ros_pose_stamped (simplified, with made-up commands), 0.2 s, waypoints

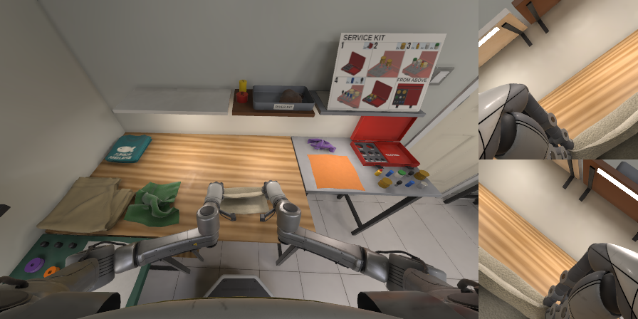R 534 -131 46, 40 6 -91, 90 13 41, 0, tips 17 44 135, 27 58 137, 6 55 136, -11 51 132. L 527 90 48, 40 0 -91, -91 0 -40, 0, tips 17 -42 134, 27 -54 136, 8 -54 136, -11 -52 131. Base. Head 0 48. Camera 133 -1 737, 67 0 -75, 0 -100 0
right_pose: {position: {x: 0.5336, y: -0.1312, z: 0.0460}, orientation: {x: 0.639, y: 0.741, z: 0.156, w: 0.136}}
right_gripper: {position: 0.0000}
right_thumb: {thumb_x: 0.0174, thumb_y: 0.0442, thumb_z: 0.1348}
right_index: {index_x: 0.0269, index_y: 0.0580, index_z: 0.1368}
right_middle: {middle_x: 0.0058, middle_y: 0.0551, middle_z: 0.1363}
right_ring: {ring_x: -0.0111, ring_y: 0.0512, ring_z: 0.1317}
left_pose: {position: {x: 0.5272, y: 0.0898, z: 0.0476}, orientation: {x: -0.693, y: 0.691, z: -0.147, w: 0.146}}
left_gripper: {position: 0.0000}
left_thumb: {thumb_x: 0.0171, thumb_y: -0.0422, thumb_z: 0.1343}
left_index: {index_x: 0.0265, index_y: -0.0540, index_z: 0.1357}
left_middle: {middle_x: 0.0076, middle_y: -0.0535, middle_z: 0.1355}
left_ring: {ring_x: -0.0114, ring_y: -0.0516, ring_z: 0.1314}
base: {forward: 0.0000, left: 0.0000, turn_left: 0.000}
head: {pan: -0.002, tilt: 0.839}

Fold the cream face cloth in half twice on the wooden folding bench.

right_pose: {position: {x: 0.5236, y: -0.1313, z: 0.0356}, orientation: {x: 0.637, y: 0.737, z: 0.172, w: 0.147}}
right_thumb: {thumb_x: 0.0238, thumb_y: 0.0888, thumb_z: 0.1085}
right_index: {index_x: 0.0181, index_y: 0.0289, index_z: 0.1218}
right_middle: {middle_x: 0.0054, middle_y: 0.0402, middle_z: 0.1280}
left_pose: {position: {x: 0.5177, y: 0.0898, z: 0.0376}, orientation: {x: -0.690, y: 0.689, z: -0.159, w: 0.158}}
left_gripper: {position: 0.0001}
left_thumb: {thumb_x: 0.0231, thumb_y: -0.0857, thumb_z: 0.1093}
left_index: {index_x: 0.0172, index_y: -0.0273, index_z: 0.1215}
left_middle: {middle_x: 0.0052, middle_y: -0.0397, middle_z: 0.1279}
left_ring: {ring_x: -0.0114, ring_y: -0.0522, ring_z: 0.1313}
